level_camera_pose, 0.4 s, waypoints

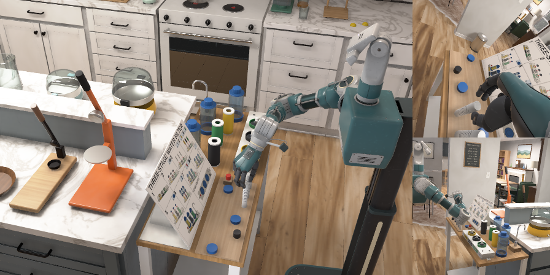R 171 1185 1296, 0 100 0, -72 -1 -69, 31, tips 15 24 124, 24 70 125, 6 69 125, -10 40 66, -21 39 60. Base. Camera 2185, 1 60 80, 100 -2 0
R543796574500600500428499431031t500500500i500500500m500500500r500500500l500500500 B500500500

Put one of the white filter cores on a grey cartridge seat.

R543800574499600500428499431020t500505500i500494500m500492500
